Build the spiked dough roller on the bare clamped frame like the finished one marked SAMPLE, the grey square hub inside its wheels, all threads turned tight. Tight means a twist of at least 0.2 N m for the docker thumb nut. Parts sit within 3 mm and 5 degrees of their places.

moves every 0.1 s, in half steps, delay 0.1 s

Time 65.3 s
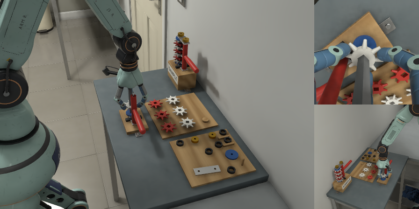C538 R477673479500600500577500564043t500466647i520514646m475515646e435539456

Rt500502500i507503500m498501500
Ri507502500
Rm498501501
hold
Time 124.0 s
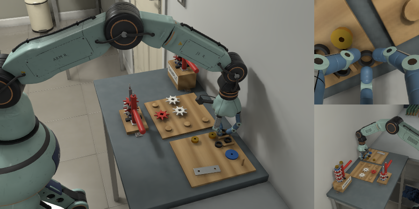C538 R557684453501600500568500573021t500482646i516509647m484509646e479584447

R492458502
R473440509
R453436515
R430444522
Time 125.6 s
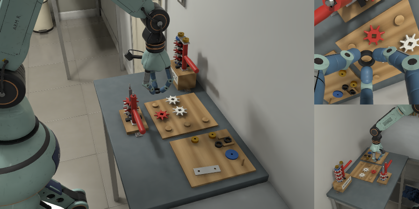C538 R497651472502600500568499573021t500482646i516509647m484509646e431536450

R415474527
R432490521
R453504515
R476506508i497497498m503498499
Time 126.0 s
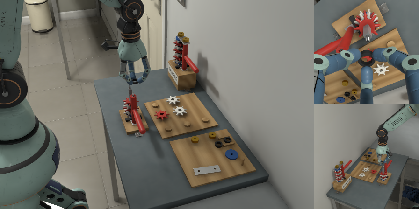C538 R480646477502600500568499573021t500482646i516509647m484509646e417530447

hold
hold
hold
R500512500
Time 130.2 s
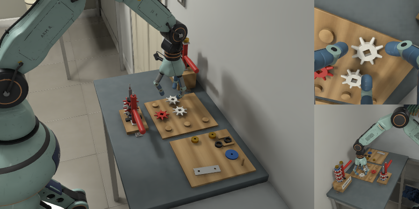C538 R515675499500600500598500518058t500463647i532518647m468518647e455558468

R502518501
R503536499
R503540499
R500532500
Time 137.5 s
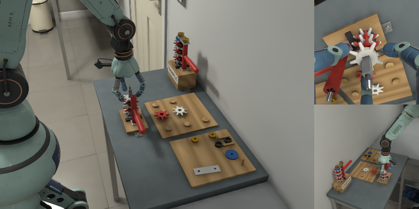C538 R475660478503600502558497581051t500466646i529517647m471517647e422532450

R543434484499504502500t500503500i496498499m504498499
R575472471499508502500t500499500i500501500m499500500
R592508466499516502500t500499500i501500500m499500500
R596530463500524500500
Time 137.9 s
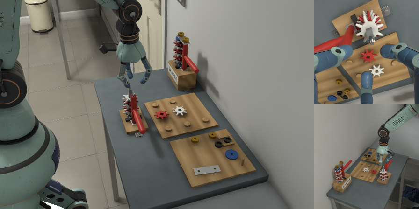C538 R483646475502600502560497580044t500470646i525515646m475515646e419531447

R594538462498530499500i501500501
R594538462498530499500
R594538462500528500500
R596540463500530500500
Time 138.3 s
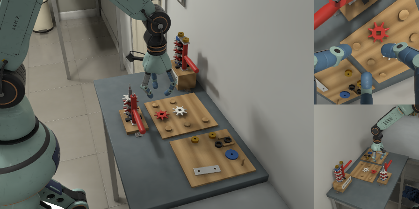C538 R503653467501600501575498566046t500468646i527515647m474515646e435538449

R596540463498530499500
R594538462498528499500
R594538462498528499500
R596540463500530500500
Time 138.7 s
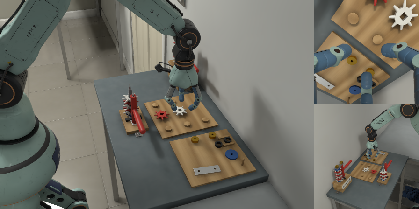C538 R524661458500600500587500549046t500468646i527515647m474515646e453549448

R596540463501530498500
R596540463499530497500
R593538464498528499500
R589536466500526500500
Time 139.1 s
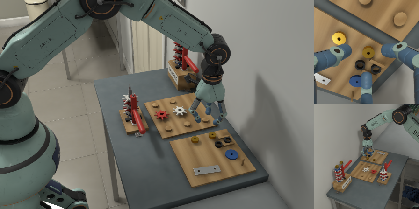C538 R544669450500600500596500528046t500468646i527515647m474515646e468565445

R575532471501522498500
R556526478499514497500
R531514489499508497500
hold
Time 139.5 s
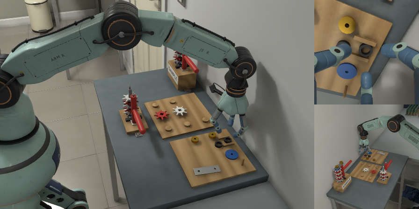C538 R560675443499600500599501513046t500468646i527515647m474515646e479584442

hold
hold
R500516500
R498532499
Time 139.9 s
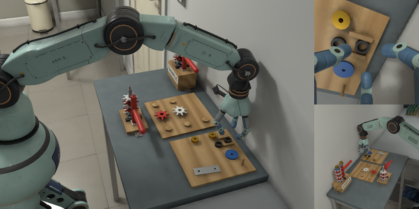C538 R562676443500600500599500511046t500468646i527515647m474515646e479585442

R498536499
R502528501
R506518501
R511506502
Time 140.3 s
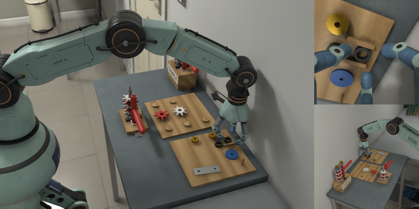C538 R561682443500600500599500511046t500468646i527515647m474515646e481588442

R507500500
hold
hold
Rt500504501i495497500m504498501
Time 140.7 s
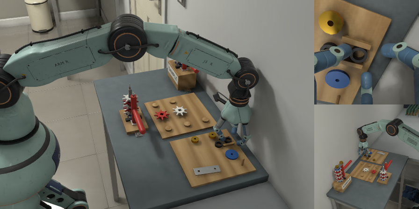C538 R563683443500600500599500511046t500468646i527515647m474515646e481591442

hold
Rt500505500i495498500m504498500
Ri497498499m503498499
Rt500505499i495497498m505497498
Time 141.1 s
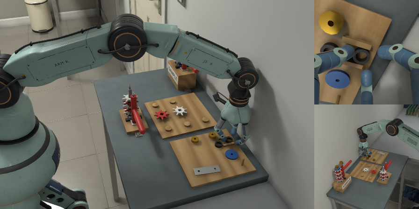C538 R563683443500600500599500511037t500473647i522513647m477513647e481591442

Rt500502499i497498499m503498499
R500502500t500503499i496498499m504498499
R500504500t500499501i502501501m498501501
R500504500t500503501i498499501m502499501
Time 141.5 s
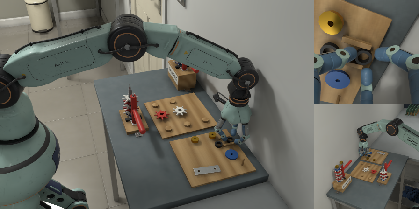C538 R563683443500600500599500511028t500477646i518510645m481511645e481591442

Rt500504501
Rt500505500i496498500m504498500
Rt500506500i496498500m504497500
Rt500506500i496498500m504497500
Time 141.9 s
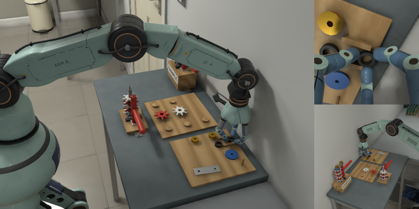C538 R563684443500600500599500511023t500481647i516509647m483510647e481591442

Rt500502499i498499499m502499499
R500502500t500503497i496497497m505497497
Rt500503498
Rm504497498
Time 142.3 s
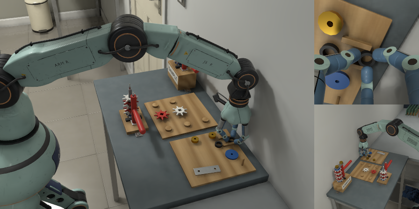C538 R563684443500600500599500511021t500482646i515509646m484510646e481591442

Ri496498499
hold
hold
R499480502
R496458502500498500500
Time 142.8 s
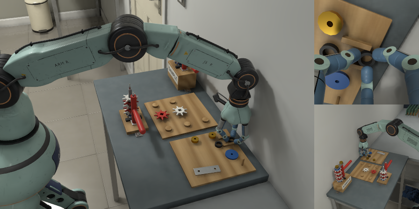C538 R563683443500600500599500511020t500482647i516509647m484510646e481591442

R481436507500492500500
R465426514500488500500
R444432522500486500500
R425446529499486502500
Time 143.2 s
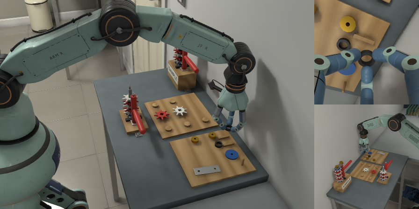C538 R558670445501600500598499518020t500482647i516509647m484510646e477580443

R415458534499484502500
R411468536499484502500
R408472537501486503500
R408472537501486503500
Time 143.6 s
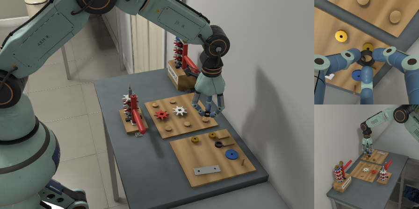C538 R539661453501600500596499529020t500482647i516509647m484510646e464560446

R408472537501484503500
R408472537501484503500
R408474537501486503500
R409474535500486500500
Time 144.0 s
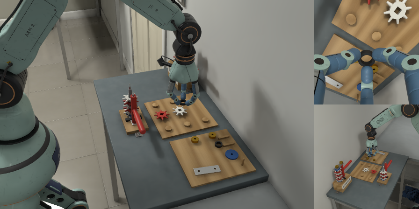C538 R519655461500600500592500540020t500482647i516509647m484510646e449547448

R409472535500484500500
R408472537501484503500
R410472538501486503500
R410474538501486503500
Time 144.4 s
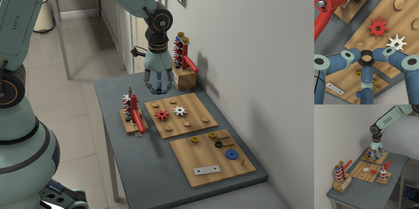C538 R499649469501600500587499550020t500482647i516509647m484510646e434537449

R411476536501484503500
R415482534501486503500
R434496527501490503500
R452506520501494503500
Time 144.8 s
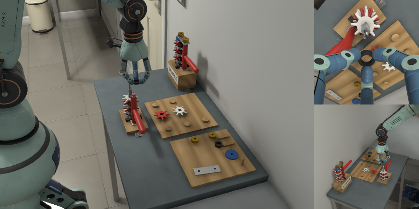C538 R481645476501600500581500559020t500482647i516509647m484510646e419531447

R476508511
hold
hold
hold
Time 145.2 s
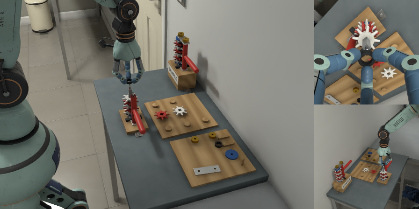C538 R476646478500600500580500560020t500482647i516509647m484510646e416530447

R500502500503500499500
R500504500504500500500
R500512500
R500522500
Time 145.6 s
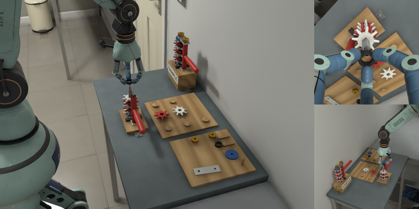C538 R476647478500600502580499560020t500482647i516509647m484510646e416530446

R500528500
R500528500i495498498m502497499
R500524500
R500522500
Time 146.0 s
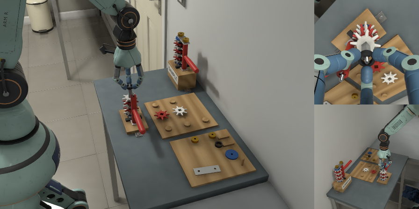C538 R476653478499600502580499560020t500482647i515509647m484509647e420531448

R500524500501500498500
R500528500i496498498m504498498
R501532498
R501532498t500502499i497498499m503499499
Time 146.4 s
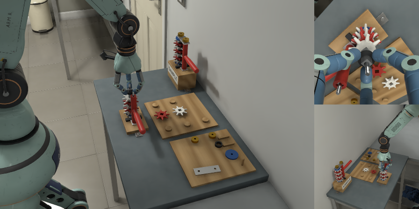C538 R476659478500600503580499560020t500482647i515509646m483509647e423532450

R498520499t500501500i499499500m501499500
Rt500499500i501501500m499500500
R500500500t500497500i503502500m497501500
Rt500496500m496502500
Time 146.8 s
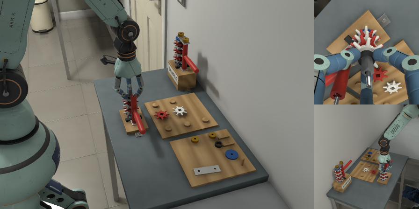C538 R476662478500600503580498560023t500481647i516510647m483510647e426534451

hold
Ri502501500m499500500
hold
Rm501500500
Ri501500500
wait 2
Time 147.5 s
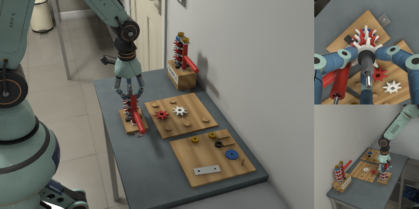C538 R476662478500600503580498560029t500478647i519512647m480511647e426534451

R500476500t500489500i510505500m491505500
R503450499t500486500i512507500m488507500
R514436497500504500500
R531440496499510502500
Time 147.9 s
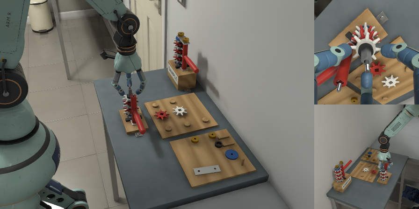C538 R477655478500600503580498560050t500466647i528516647m472516647e422532449

R556482493499520502500
R577530489497530501500
R586556487497534501500
R578562488497532501500
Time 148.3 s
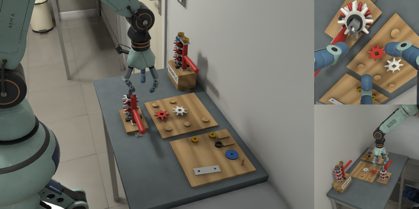C538 R490654476499600501589500545057t500464647i531518647m468518647e427534450

R566572489498532499500
R552578492498530499500
R530570497499518497500
R513556499499506497500
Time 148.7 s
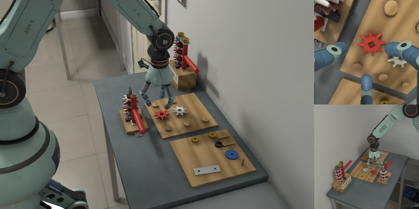C538 R503669474499600500597501524057t500464647i531518647m468518647e444544454

R501532498
hold
R500500500
hold
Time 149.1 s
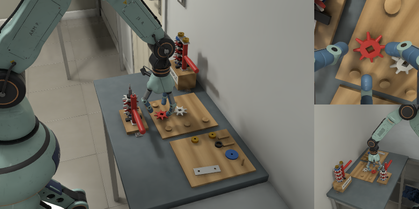C538 R504675474500600500597500523057t500464647i531518647m468518647e449548456

R500502500
R500518500
R502532501
R502536501
R500532500
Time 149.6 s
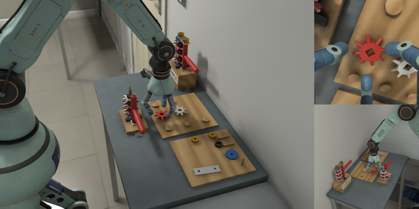C538 R504679474500600500597500523057t500464647i531518647m468518647e451550457

R500520500
hold
hold
Rt500506500i495497500m505497500
hold
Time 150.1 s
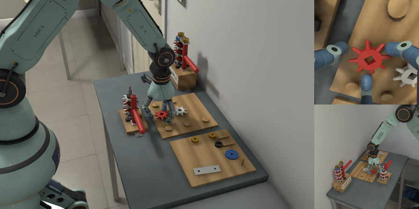C538 R504683474500600500597500523057t500464647i531518647m468518647e454552457

Rt500506500i495497500m505497500
Rt500506500i495497500m505497500
Rt500506500i495497500m505497500
Rt500502499i497498499m503499499
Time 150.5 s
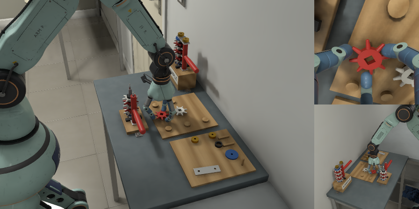C538 R504683474500600500597500523045t500471647i527516647m473515647e454552457

Rt500502499i495497498m505498498
Rt500501499
hold
Rt500501499
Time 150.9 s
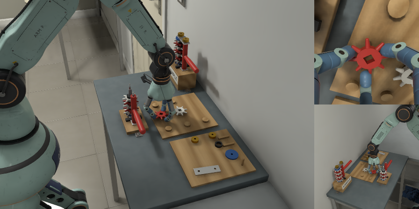C538 R504683474500600500597500523040t500474646i527514647m475513647e454552457

hold
R500496500500498500500
R500478500500496500500
R497454501500492500500
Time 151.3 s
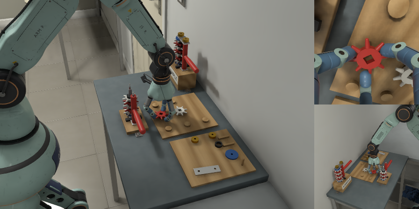C538 R504683474500600500597500524040t500475646i527514647m475513646e453552457

R494430501500480500500
R487414501500470500500
R475408503500466500500
R460410503500464500500
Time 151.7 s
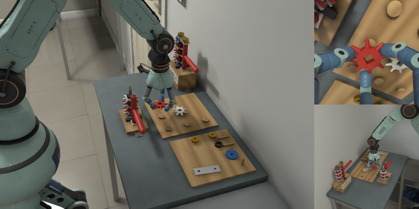C538 R503669474500600500593500537040t500474646i527514647m475513646e445545455

R445420506502462501500
R434428508502464501500
R425438510500464500500
R423454511500466500500
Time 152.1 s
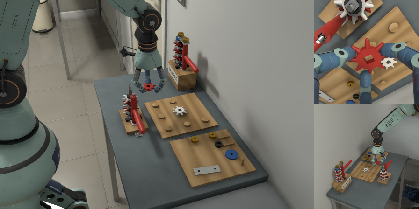C538 R492651475501600501579499561040t500474646i527514647m475513646e428534450

R436484507501474503500
R457512504501486503500
R479518503499494502500
hold
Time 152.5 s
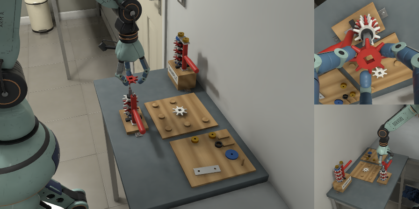C538 R478647477501600502566498575040t500474646i527514647m475513646e417530446

hold
R501500498502500501500
hold
hold
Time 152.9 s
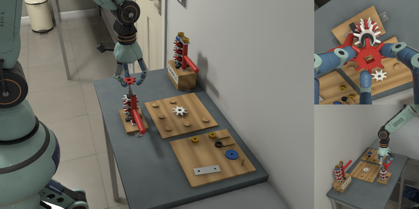C538 R477648477500600502566499575040t500474646i527514647m475513646e417530447

R501502503500504500500
R501506503503506499500
R500516500
R500524500
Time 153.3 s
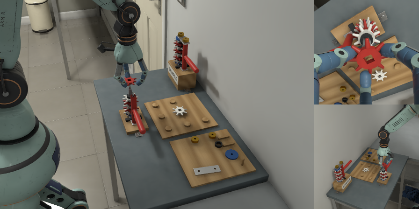C538 R478648478500600503567498574040t500474646i527514647m475513646e417530447

R500530500
R500530500
R500528500
R500526500500498500500
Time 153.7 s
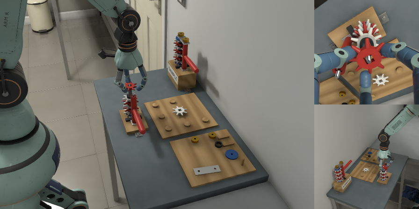C538 R478654478500600503568498574040t500474646i527514647m475513646e421532448

R498530499500494500500
R500532500501494498500m504500499
R500520500t500498500i497500498m502501499
R500506500500498500500t500494501i500502499m498503500
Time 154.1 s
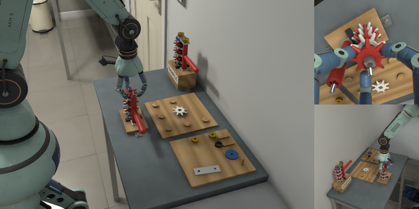C538 R478661478500600503565497576040t500474646i527514647m475513646e425533450

Rt500492501i503503500m496504500
R500500500m496504500
Ri503502500
Ri501501500m499501500
